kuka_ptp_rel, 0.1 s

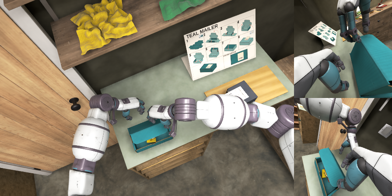R joints 89 22 -63 106 56 -79 34, 681 130 200, -6 5 -100, 75 66 -1, 45, tips 21 25 153, 30 90 155, 6 91 154. L joints 95 46 -72 76 106 -72 -48, 799 241 123, -11 2 -99, -28 96 5, 44, tips 21 -26 153, 30 -90 154, 6 -91 154. Torso joints 485. Base. Camera 335 149 1200, 44 0 -90, -29 -95 -15

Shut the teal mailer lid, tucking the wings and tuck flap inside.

R: PTP_REL {A1 0.86, A2 -1.79, A3 -0.67, A4 -1.15, A5 -0.91, A6 -2.67, A7 3.86}
L: PTP_REL {A1 -0.63, A2 -1.14, A3 -0.79, A4 -1.13, A5 -0.66, A6 -0.23, A7 -0.51}
